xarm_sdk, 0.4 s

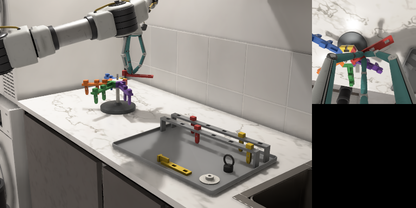R 628 -28 169, -2 -2 -100, -24 -97 2, 3, tips 0 -7 199, 5 4 199, -9 5 199. Base. Camera -356 -1445 588, 59 75 -31, 79 -62 0
arm.set_servo_cartesian([628.4, -28.2, 168.7, 178.7, 1.0, -14.2])
arm.set_gripper_position(17)
arm.move_thumb(0.0, -7.2, 198.7)
arm.move_index(5.4, 3.8, 199.3)
arm.move_middle(-9.0, 5.4, 199.1)
base.move(0.0, 0.0, 0.0)

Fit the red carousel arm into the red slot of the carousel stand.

arm.set_servo_cartesian([632.3, -22.7, 154.5, 179.1, 0.6, -13.9])
arm.set_gripper_position(0)
arm.move_thumb(0.0, -0.1, 196.1)
arm.move_index(-3.6, -1.4, 195.8)
arm.move_middle(0.9, -0.8, 194.9)
